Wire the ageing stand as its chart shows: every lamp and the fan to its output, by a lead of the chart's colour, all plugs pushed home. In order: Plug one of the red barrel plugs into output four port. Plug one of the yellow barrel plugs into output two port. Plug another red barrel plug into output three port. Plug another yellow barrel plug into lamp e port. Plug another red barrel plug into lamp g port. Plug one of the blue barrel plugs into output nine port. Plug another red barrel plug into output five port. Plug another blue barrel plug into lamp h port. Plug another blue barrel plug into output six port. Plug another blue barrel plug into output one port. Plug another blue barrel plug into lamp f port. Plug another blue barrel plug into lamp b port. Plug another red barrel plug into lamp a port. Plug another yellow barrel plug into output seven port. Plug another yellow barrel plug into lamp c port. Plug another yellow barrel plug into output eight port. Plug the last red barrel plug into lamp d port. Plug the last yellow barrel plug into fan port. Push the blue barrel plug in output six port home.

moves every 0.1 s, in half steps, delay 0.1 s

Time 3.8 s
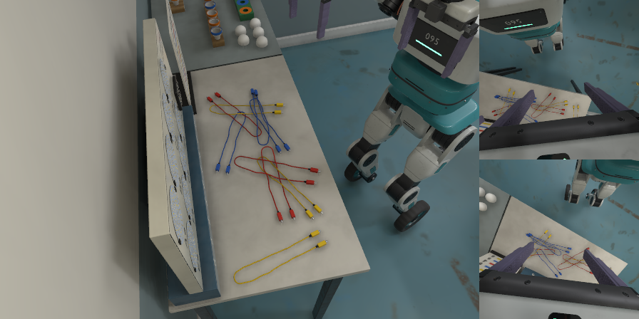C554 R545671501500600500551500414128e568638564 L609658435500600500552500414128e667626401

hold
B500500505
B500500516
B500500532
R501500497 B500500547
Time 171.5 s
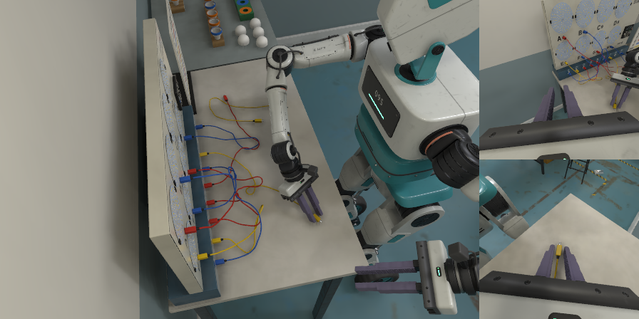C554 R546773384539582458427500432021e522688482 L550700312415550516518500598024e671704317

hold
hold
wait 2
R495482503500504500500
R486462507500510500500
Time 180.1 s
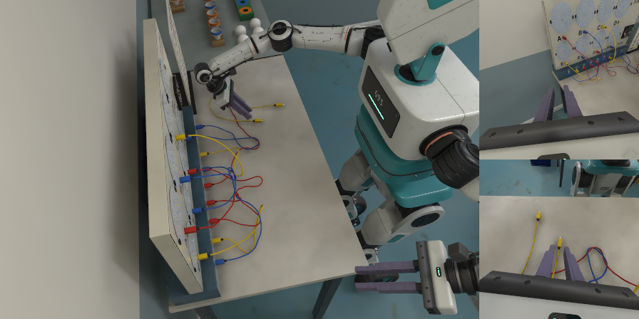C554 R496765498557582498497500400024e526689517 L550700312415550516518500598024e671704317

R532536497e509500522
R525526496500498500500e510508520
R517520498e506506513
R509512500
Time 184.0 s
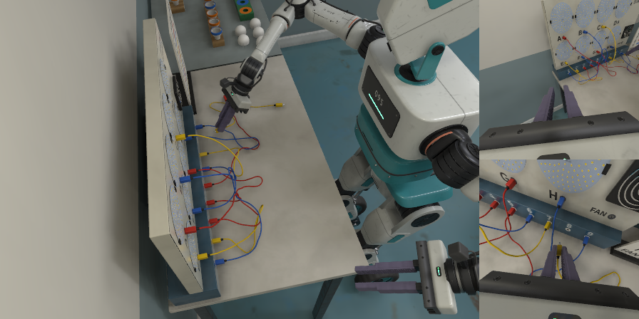C554 R462756470446583482469500595012e538678538 L550700312415550515518500598024e671704317

R454540498502522504500
R473520500501510502500
R489506501
hold
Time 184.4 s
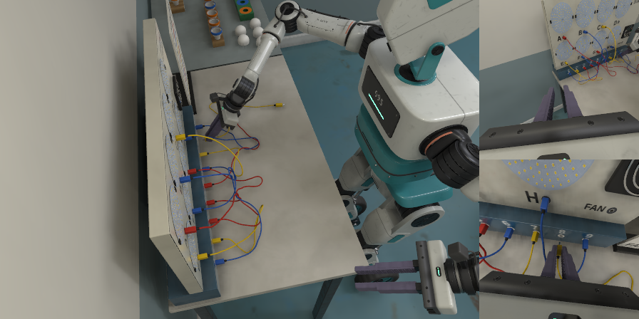C554 R453763469443582491484500599012e534681532 L550700312415550515518500598024e671704317

hold
R498502501
R488502499
R479500497499498498500
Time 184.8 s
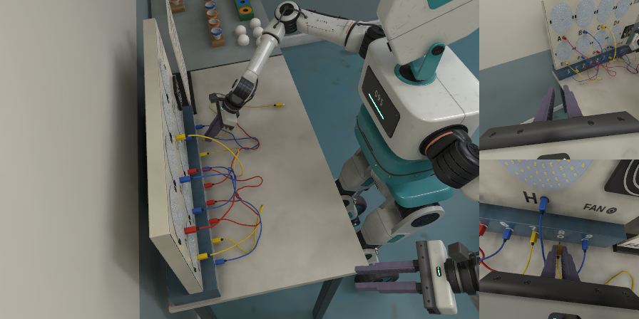C554 R452763469443582491484500599012e533681531 L550700312415550516518500598024e671704317

R474500497
R474500497
R476500496
R471500496
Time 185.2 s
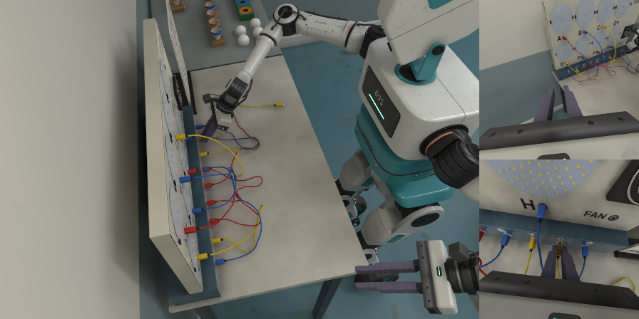C554 R448763468444583490483500599012e532681528 L550700312414549516518500598024e671704317

hold
hold
R494502501
R499502503
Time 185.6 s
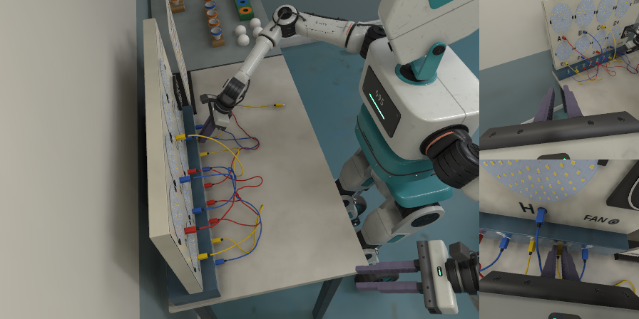C554 R446763468445583490483500599012e531682527 L550700312414549516518500598024e671704317

R501502502
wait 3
R500502500500500500514
R500502500500500500512
hold
hold
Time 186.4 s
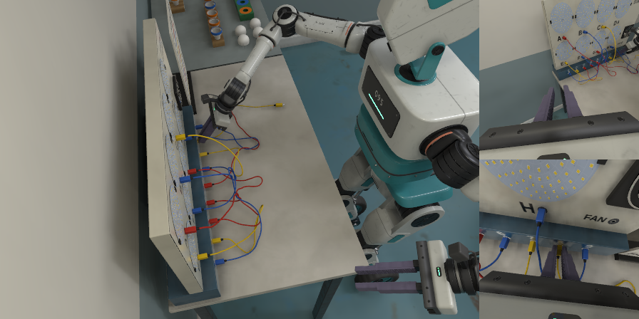C554 R446763468444582490483500599012e531682528 L550700312415550516518500598024e671704317

hold
hold
R503496501
R510486502
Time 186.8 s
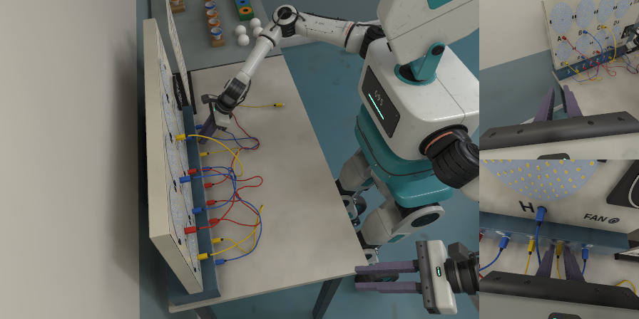C554 R447763468444582490483500599024e531682528 L550700312415550516518500598024e671704317

R521472503500502500500e509478513
R539446507500506500500
R555420511502514499500
R559408520502528499500
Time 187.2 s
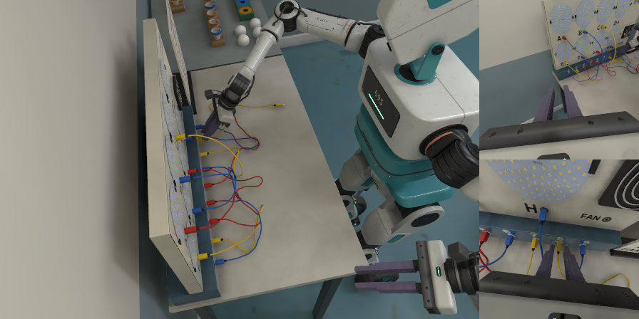C554 R452756469443582491485500599024e534678531 L550700312415550516518500598024e671704317

R556410532500542500500
R548430552500554500500e511462504
R540454572502564499500e506468499
R530484588501568497500e504484500
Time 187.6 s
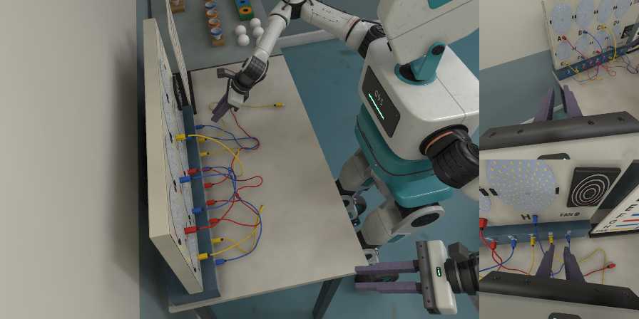C554 R465737479443581511520500598024e538668536 L550700312415550516518500598024e671704317

R521512597501568497500
R512534601502566499500
R509548598502564499500
R506556593502562499500
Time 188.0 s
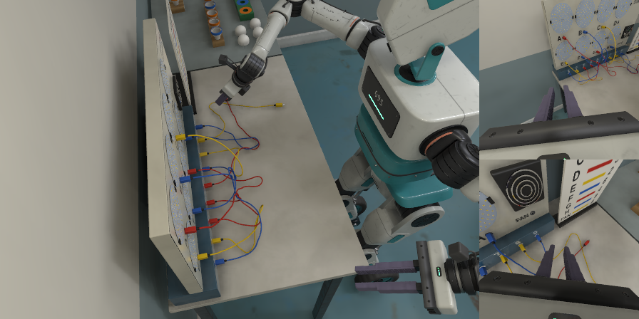C554 R468740500456582537565500576024e538671536 L550700312415550516518500598024e671704317

R505560587500560500500
R506562584500554500500
R506560580500546500500e494526496
R508544561500528500500e498514501
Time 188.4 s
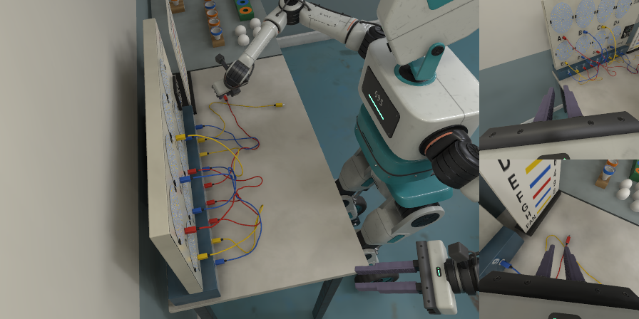C554 R469752517475582551589500545024e536676535 L550700312415550516518500598024e671704317

R507524537500512500500
R506510517
hold
R500500500
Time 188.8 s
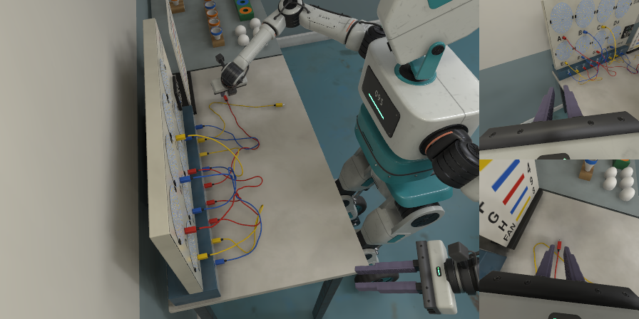C554 R471759526482582554595500532024e537678536 L550700312415550516518500598024e671704317

hold
R499504503
R496520511
R495540522503498501500
R494550528
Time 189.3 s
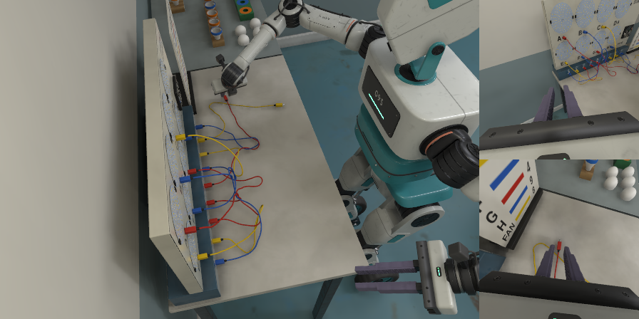C554 R470761527482582554595500532024e537679536 L550700312415550516518500598024e671704317

R492548524
R494538519
R497528513
R498514505
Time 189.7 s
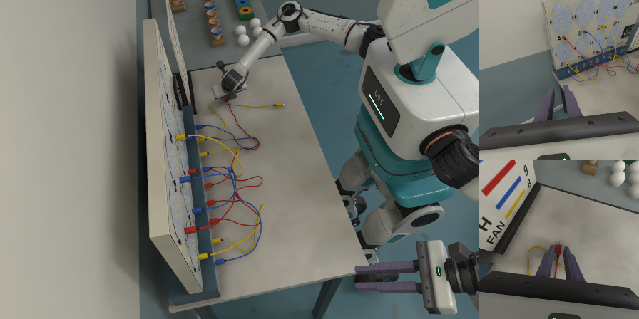C554 R469771533481582555594500533024e536684536 L550700312415550516518500598024e671704317

R498504501
hold
R500500500
R500500500498498501476
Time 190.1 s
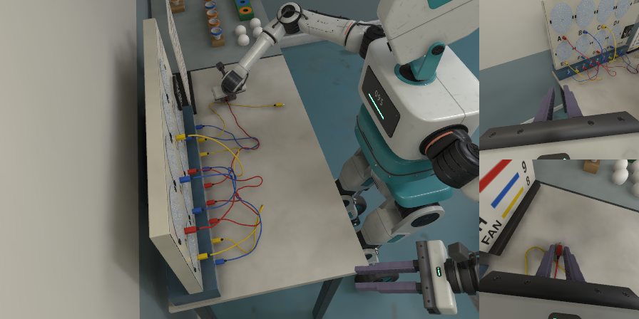C554 R469773533481582555594500533024e536685536 L550700312415550516518500598024e671704317

hold
R500498500500500500500
R500500500
hold
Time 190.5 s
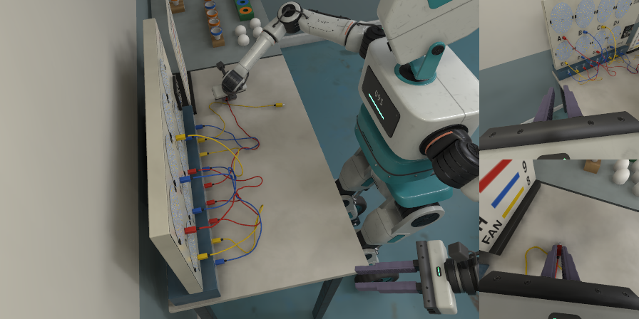C554 R469773533481582554594500534012e537685536 L550700312415550516518500598024e671704317

hold
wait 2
R501484497
R499464489500496500500
R497440466500484500500
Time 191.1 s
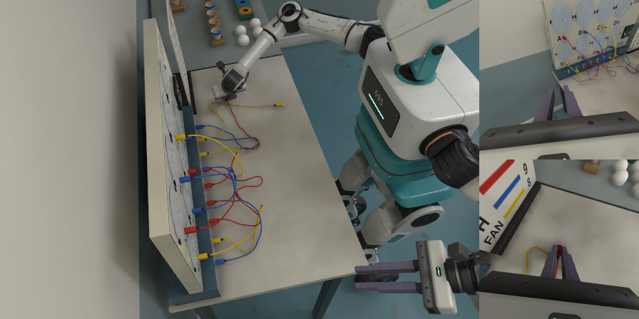C554 R468769532480582554594500535012e537683537 L550700312415550516518500598024e671704317

R497422444500472500500
R493414428499460498500e512458510
R488416421499452498500e513454509
R482416419499448498500
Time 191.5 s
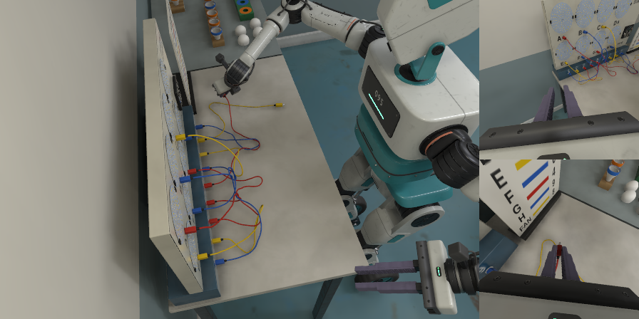C554 R467751517465582545580500560012e540674539 L550700312415550516518500598024e671704317

R481412420499450498500
R480410419497452499500
R479412417498452501500
R477412418500452500500
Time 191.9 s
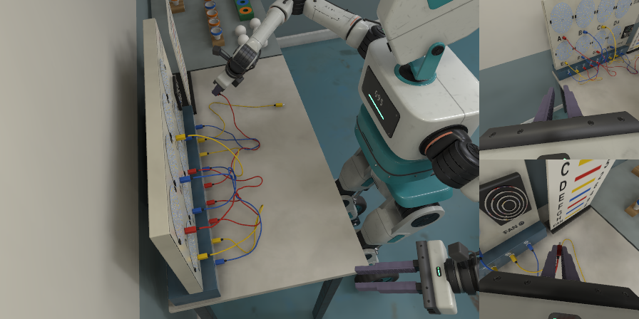C554 R463733502453583531556500583012e541669540 L550700312415550516518500598024e671704317

R479414417500452500500
R477416413500452500500e495468480
R475418410500450500500e492466475
R472422407498450501500e489470470
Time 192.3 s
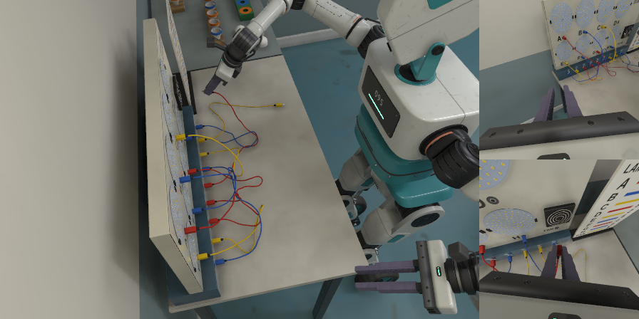C554 R459714483445583512521500598012e540662536 L550700312415550516518500598024e671704317

R469430406498452501500
R459440409499460503500
R452456417499470503500
R454476443501482502500
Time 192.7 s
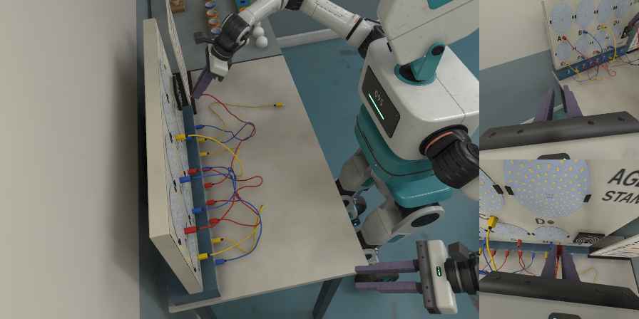C554 R451700462444582493489500599012e536657527 L550700312415550515518500598024e671704317

R463490471
R479498490
R493500499498500501500
R499500503
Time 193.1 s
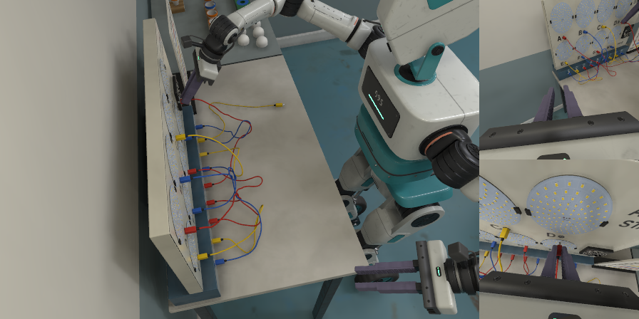C554 R445698456444582490483500599012e532656517 L550700312415550515518500598024e671704317

hold
hold
hold
R490500498501500502500
R479500497
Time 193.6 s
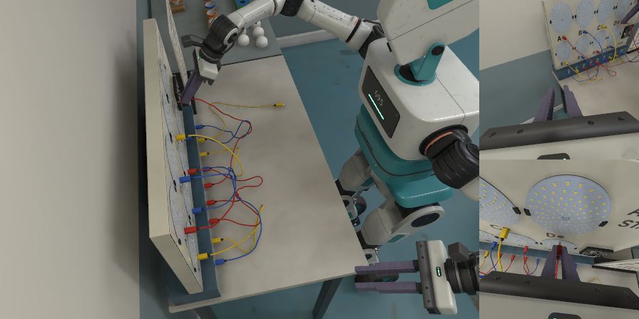C554 R444698456444582490483501599012e532656517 L550700312415550516518500598024e671704317

R474500497
R476498496
R478500495501502502500
R476500496501502502500
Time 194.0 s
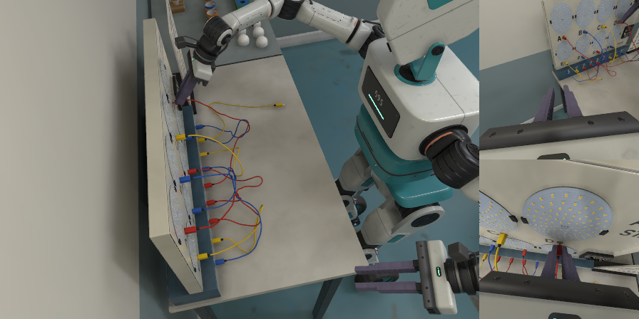C554 R440698456444582490483500599012e530657513 L550700312415550516518500598024e671704317

R479500497
R486500498
R496500500
R501500502
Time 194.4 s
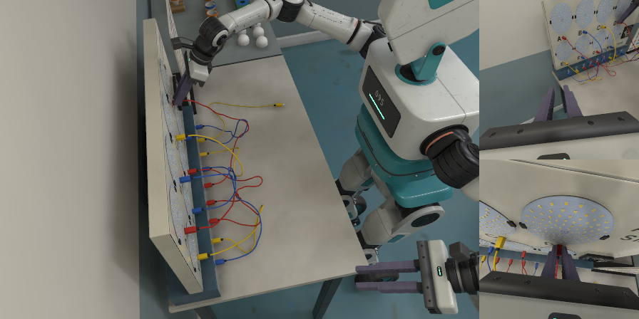C554 R438698455444583491484500599012e529657511 L550700312414549516518500598024e671704317

R503500501
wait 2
R503498501500500500514
R503498501500500500512
hold
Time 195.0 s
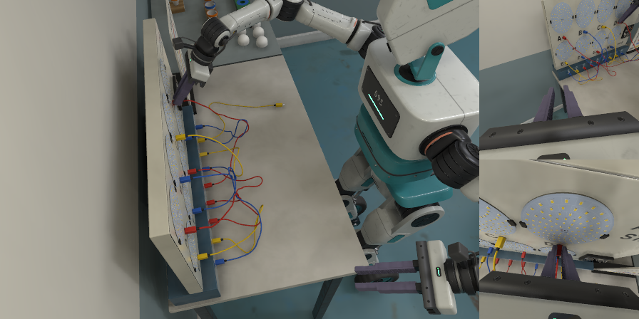C554 R438698455443582491484500599012e530657513 L550700312415550516518500598024e671704317

hold
hold
R500500500
R505494502500498500500
